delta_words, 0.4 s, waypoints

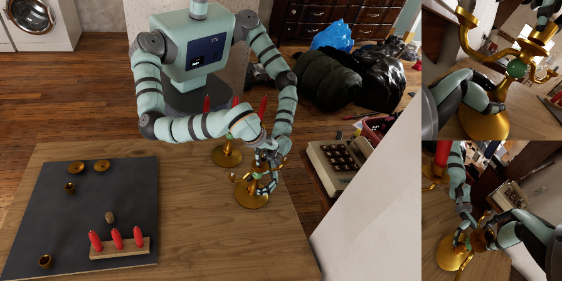R 200 602 531, 0 100 1, 99 0 17, 7, tips 0 25 105, 25 51 106, 5 38 58. L 204 739 532, -85 26 -47, -48 0 88, 32, tips 13 -15 105, 17 -59 105, 3 -60 106. Base. Camera 790, 5 71 71, 100 -7 0

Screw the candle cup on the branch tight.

R right 0 tipaway 0 close 7t513504498i490496497m500500499 L down 1 tipaway 0 close 15t502479495i500512497m500507498
